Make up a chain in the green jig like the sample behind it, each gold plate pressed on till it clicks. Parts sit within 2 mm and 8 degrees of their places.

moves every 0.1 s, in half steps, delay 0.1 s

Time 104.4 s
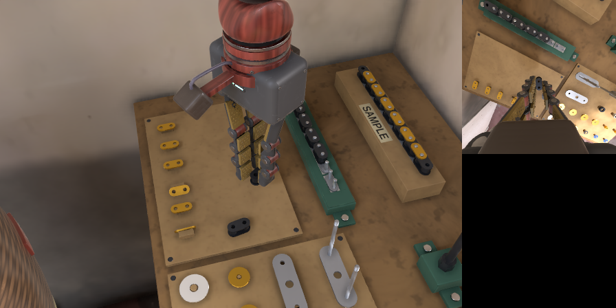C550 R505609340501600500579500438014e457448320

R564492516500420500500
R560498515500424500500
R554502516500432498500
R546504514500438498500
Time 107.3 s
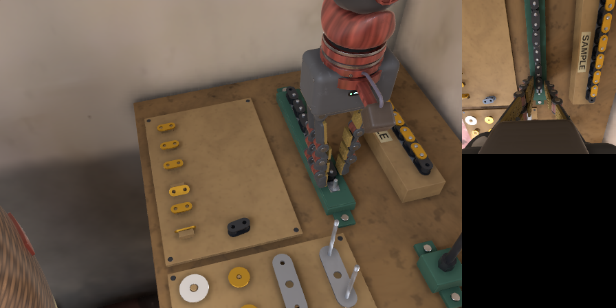C550 R526617346500600500597500523023e471461324

R498478500
R496462499500502500500
R484464490500520500500
R467478481500538500500
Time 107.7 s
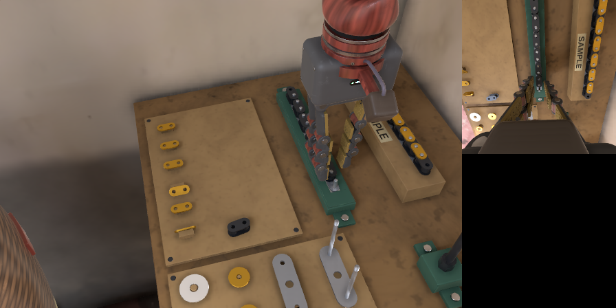C550 R525612345500600500598500517023e468457323

R455486474500552500500
R449488471500560500500
R444494467500570500500
R440496465500576500500
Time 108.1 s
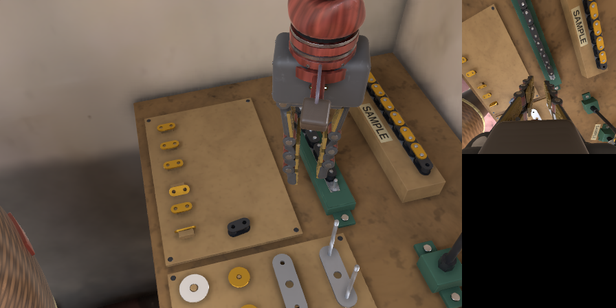C550 R513610338501600501594499466023e462452319

R437500462500578502500
R438504464500576502500
R442508467500572500500
R447512470500566500500
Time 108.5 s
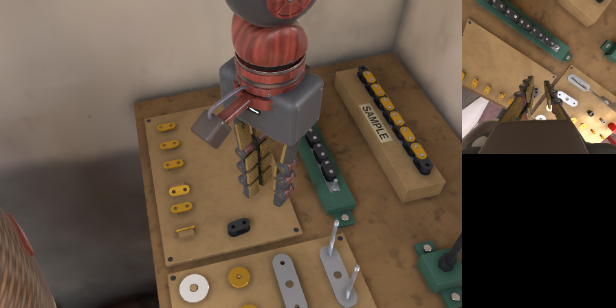C550 R501612331501600501567500425023e457448316

R455512472500556502500
R462514477500546502500
R478514487500528500500
R491516496
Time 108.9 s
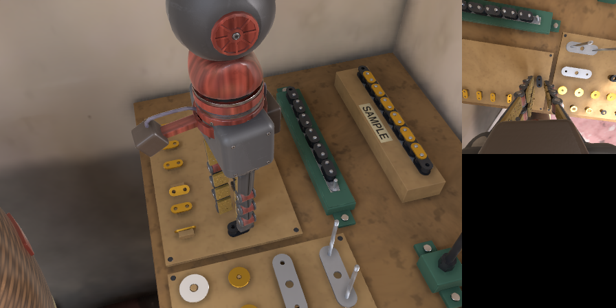C550 R494616327501600501537500407023e457449314

R498510500
hold
hold
hold
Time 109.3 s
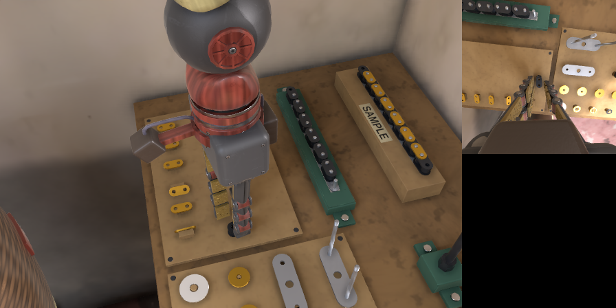C550 R494617327501600501538500407023e458450315

R498506500500498500500
R498514500
R498514500500498500500
R500508500
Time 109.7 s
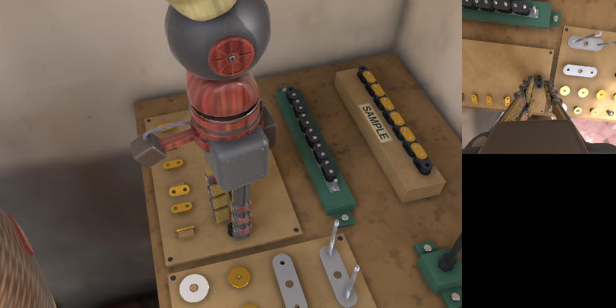C550 R494620327500600500539500408023e460452315

R498504500
R498500500500500500487
R498498500
hold
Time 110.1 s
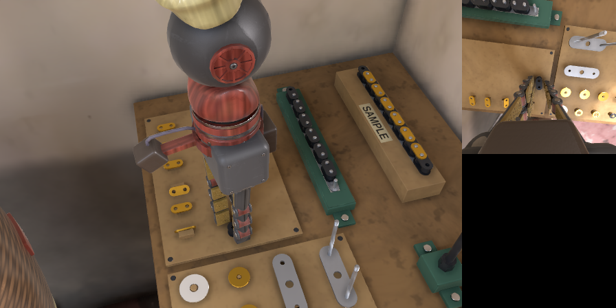C550 R494621327500600500539500408023e460453315

hold
hold
hold
hold
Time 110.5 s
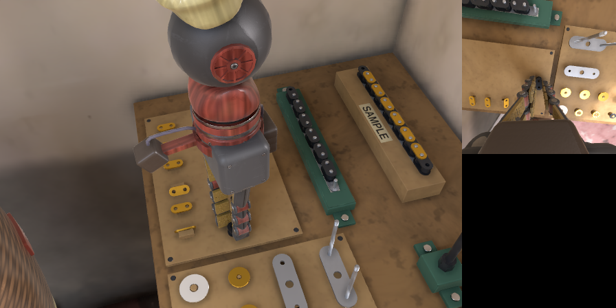C550 R494621327500600500539500408014e460453315

R498498500500500500496
R498498500500500500505
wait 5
R498476498
R500456500500496500500
R515456505500480498500
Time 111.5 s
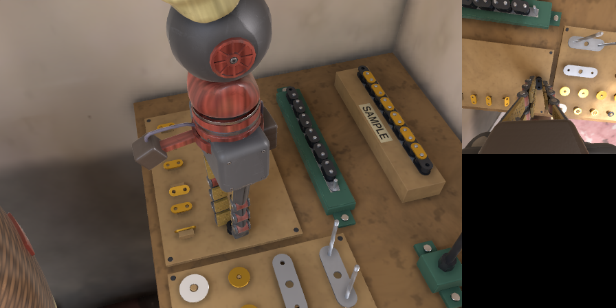C550 R494616327501600500540500408014e458450314

R528470510500462500500
R544476516500448500500
R552478517500440500500
R555480518500432500500
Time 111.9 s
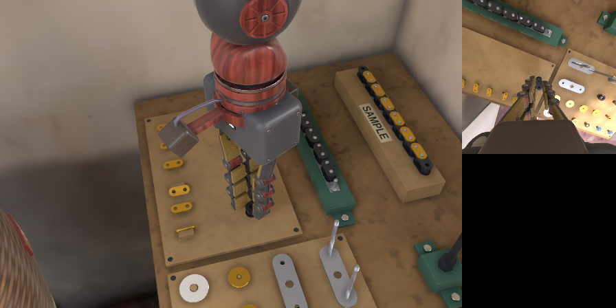C550 R504610330500600500574500433014e458448315

R559484519500426500500
R563486522500424498500
R561492521500424498500
R557498520500428498500
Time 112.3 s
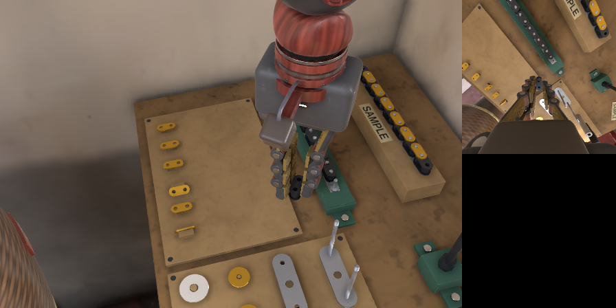C550 R518609335500600500599500483014e463451316

R551502519500436498500
R544506516500444498500
R536508512500454498500
R519512506500472498500
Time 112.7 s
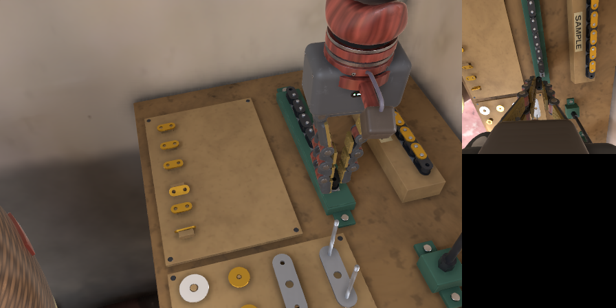C550 R528611338500600500598500522014e468456318

R503512503
R496506501
R496500499
hold
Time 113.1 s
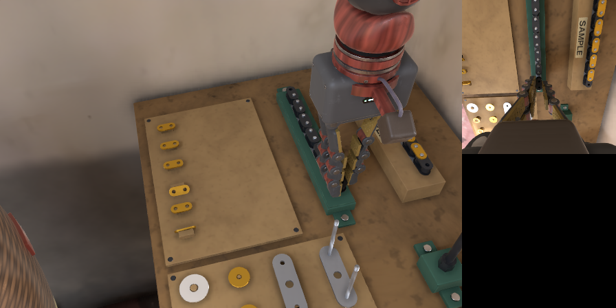C550 R528613338501600501597499524014e469458319

hold
R498498502
R498500502500500502500
R498502500
R498504500
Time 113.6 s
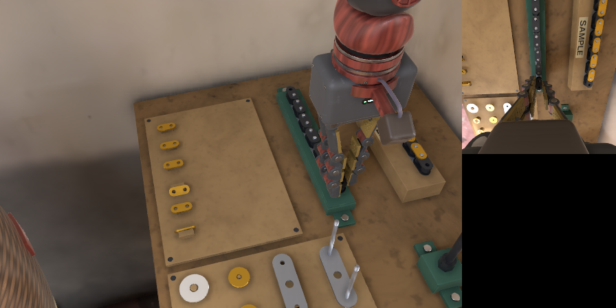C550 R528613338500600500597500524014e470459319

hold
hold
hold
hold
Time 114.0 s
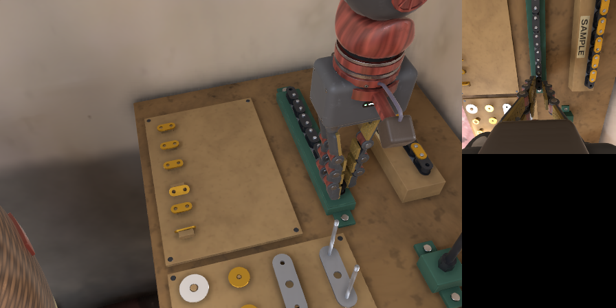C550 R528614338500600500597500523014e470459319

R498504500
R498512500
R498514500
R498510500500500500510
R498502500500500498509
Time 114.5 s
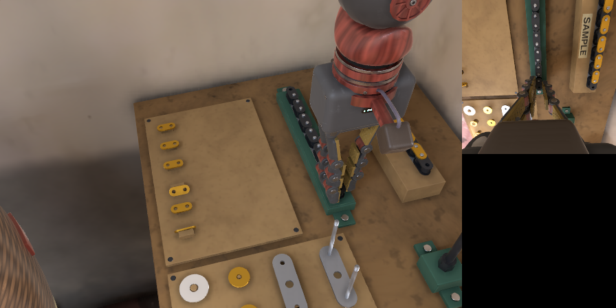C550 R528617338500600500597500523014e472461319

hold
hold
hold
R498498502
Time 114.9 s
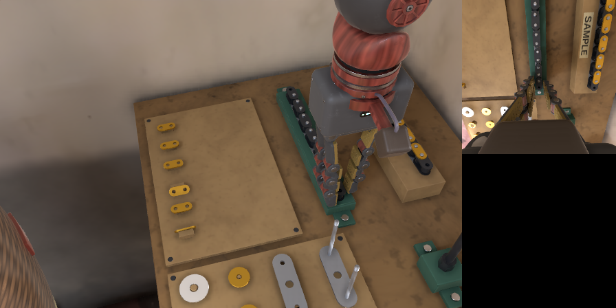C550 R528617338500600500597499523024e471461319

R498494502
R498478500
R494462501500502500500
R473464513500518500500
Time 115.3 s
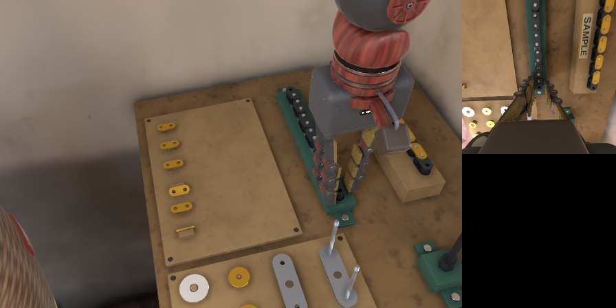C550 R528615338501600501597499523023e470459319

R447476527500536500500
R428486538500548502500
R423488543500554500500
R414490547500560500500
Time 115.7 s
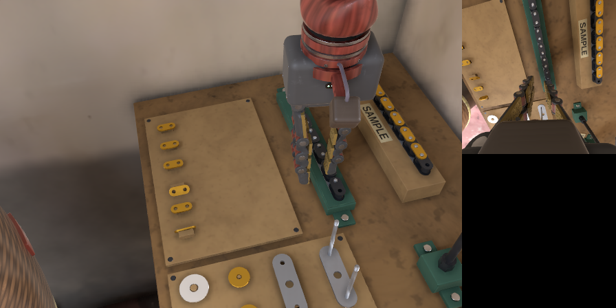C550 R514610346501600500600499490023e462453323

R405494551500568500500
R400496554500574502500
R396500555502576502500
R398504556502574500500
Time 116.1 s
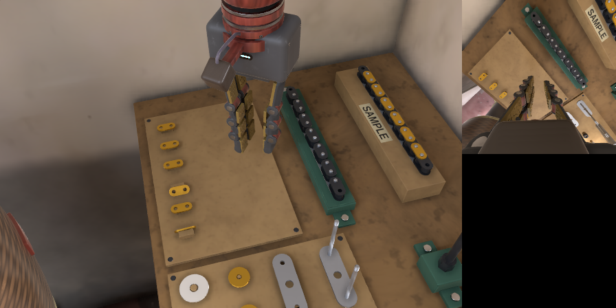C550 R496610356501600500585499447023e451448331

R401506552502570500500
R410510546502564502500
R421512542502558502500
R431514536502552502500
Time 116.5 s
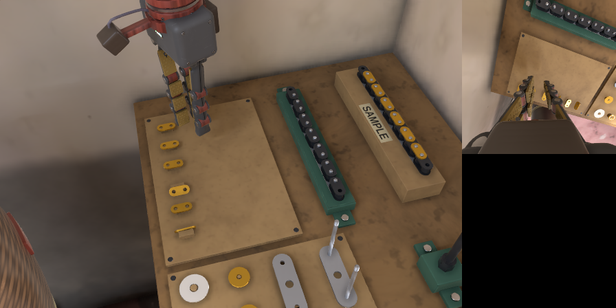C550 R473613368501600500544499410023e442448339

R442514530502544500500
R466516517502526500500
R487516503
R500510498
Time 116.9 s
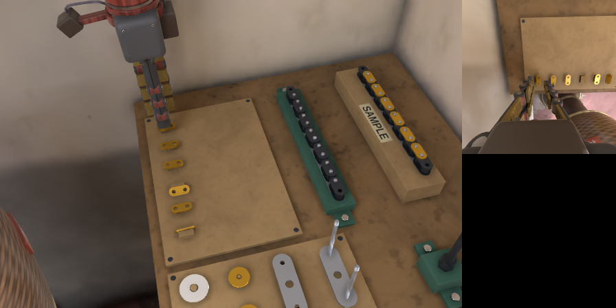C550 R465616373502600500524499403023e439450344

hold
hold
hold
hold
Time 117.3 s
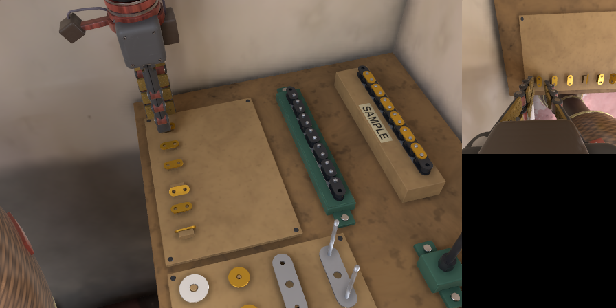C550 R465617373501600500524500403023e439450344

hold
R501496496
hold
R501498496
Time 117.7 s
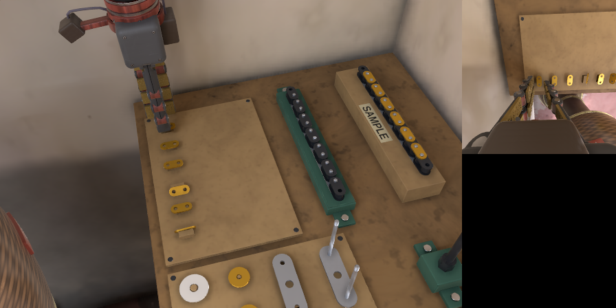C550 R465617373501600500524500403023e439450344

hold
hold
R500504498502502500500
R500514498
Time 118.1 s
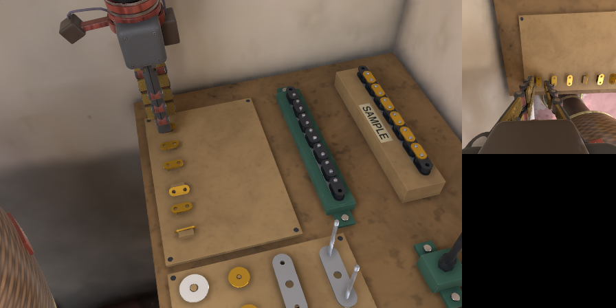C550 R465618373501600501524500403023e440451344

R498514498
R498510498500500500500
R498504498
R500500498500500500486
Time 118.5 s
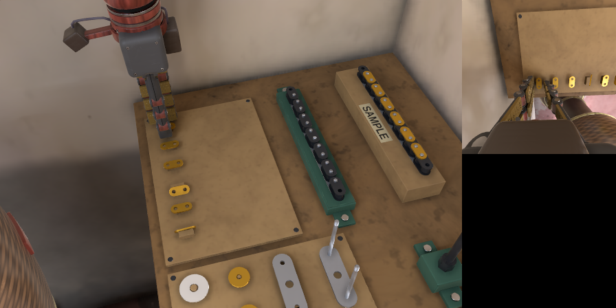C550 R465621373501600501523500403023e441453346

R500498498
hold
hold
hold
hold
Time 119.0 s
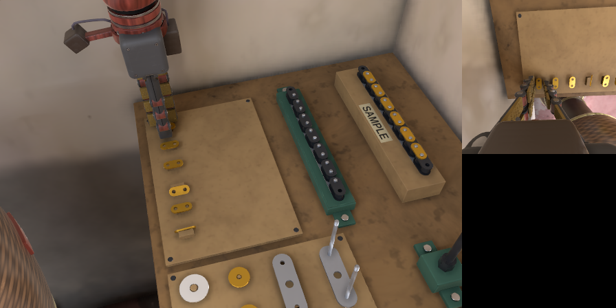C550 R465621373501600501523500403013e441453346

hold
hold
R500496498500500500496
hold
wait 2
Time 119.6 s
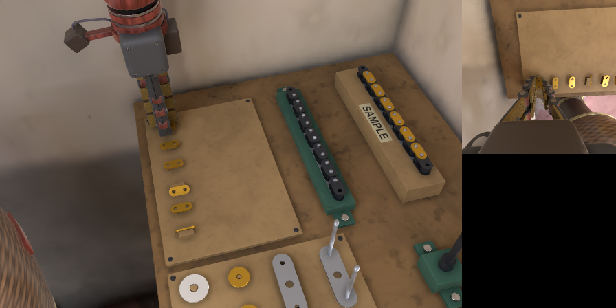C550 R465621373501600500523500403013e441453346

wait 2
R498484498
R503472497500496500500
R524466501500478500500
R548470504500458500500
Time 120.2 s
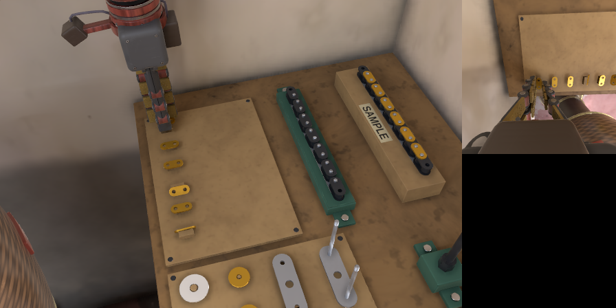C550 R469616373501600501534500406013e440450344

R570474509500442500500
R579478511500434500500
R587480513500424500500
R593482514500416498500
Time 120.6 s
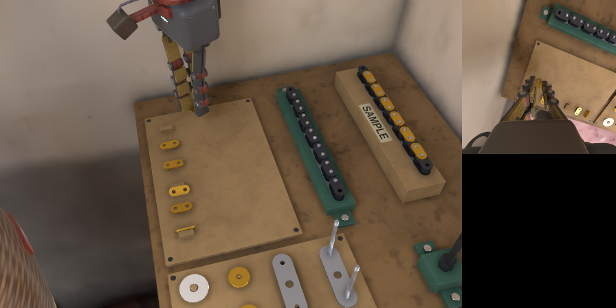C550 R487611376500600501577501436013e447451341

R597486513500412498500
R597492513500414498500
R592500512500420498500
R582506510500428498500
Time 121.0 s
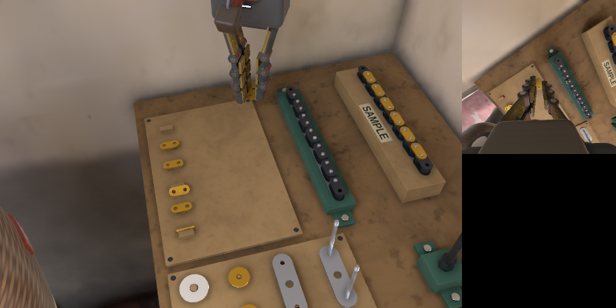C550 R507611379499600500600501492013e456457341

R570508509500436498500
R558510508500448498500
R532512505500470498500
R510512500
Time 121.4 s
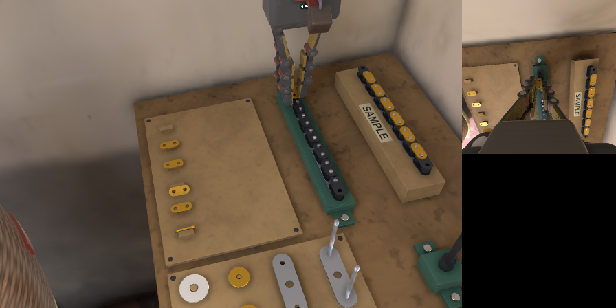C550 R518614381499600500597501523013e463463342

R498508498500498498500
hold
hold
hold
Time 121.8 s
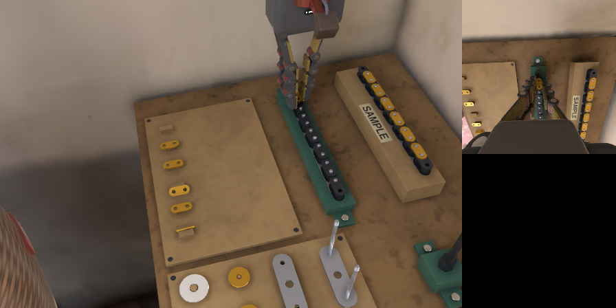C550 R517615381500600500597500524013e463464343

R498498498
R497500495
R497504495
R498504498
hold
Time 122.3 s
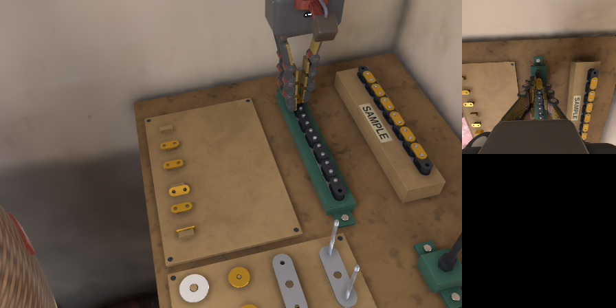C550 R517616381500600500597500524013e464464343

hold
hold
R500494498
R500490498
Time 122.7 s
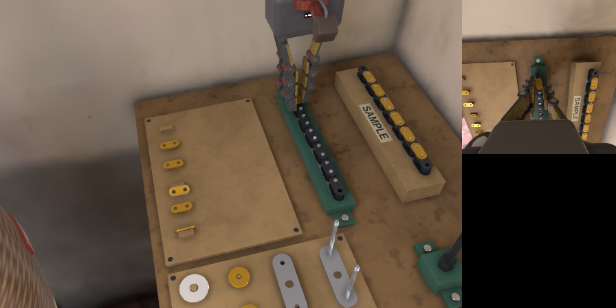C550 R517616381500600500597500524013e464464343

hold
hold
R498496500
hold
hold
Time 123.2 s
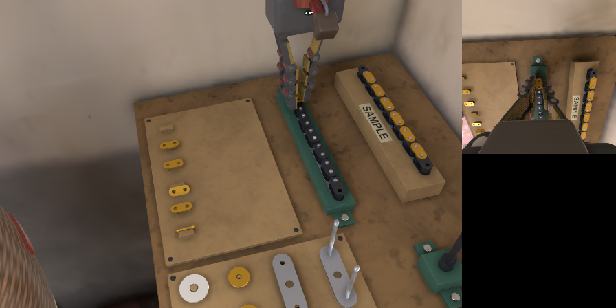C550 R517615381500600500597500524013e463464343

R498496498
hold
hold
R498496498
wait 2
R498498498
R498502498
R498504498
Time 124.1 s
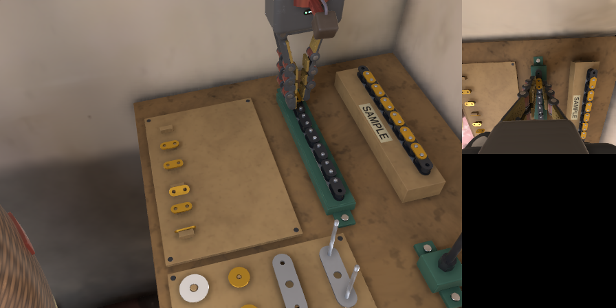C550 R517615381500600500597500524013e463464343

R498504498
hold
R498500498
hold
hold
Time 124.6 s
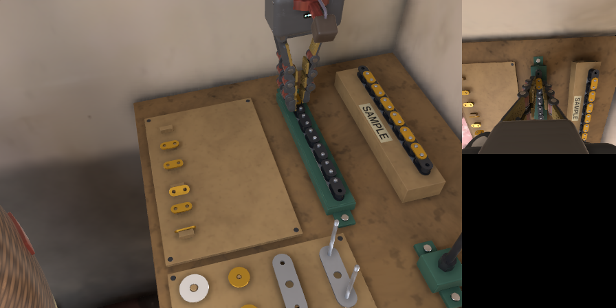C550 R517616381500600500597500524013e464464343

R498500498500500500510
R498500498500500500506
hold
hold
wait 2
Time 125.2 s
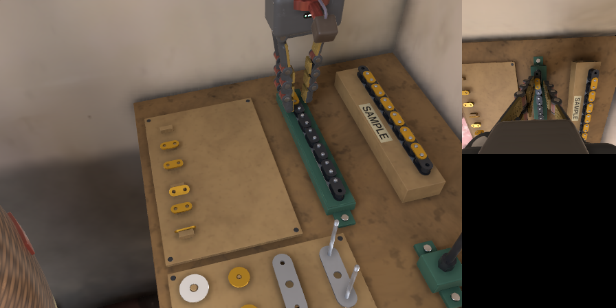C550 R517616381500600500597500524021e464465343

R500490500
R498482500
R498480500500500500490
R498488498
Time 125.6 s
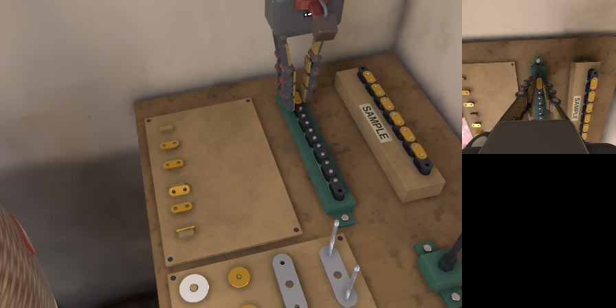C550 R517614381500600500597500524016e463463343

hold
hold
R500498498
R500500498
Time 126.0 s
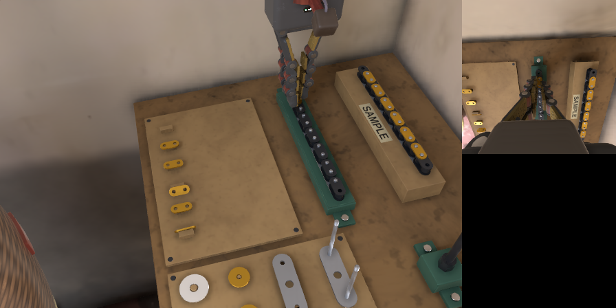C550 R517614381500600500597500524008e463463342

R498508498
R495516497
R493518494
R491524494
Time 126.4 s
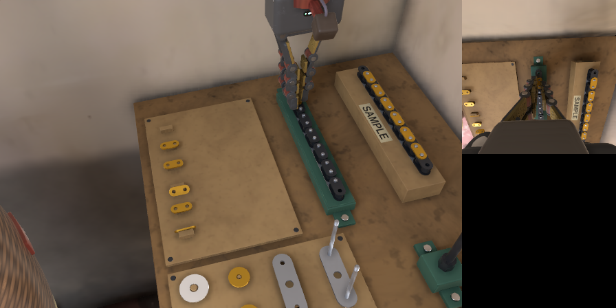C550 R517615381500600500597499524008e463464343

R491528494
R491530494
hold
hold
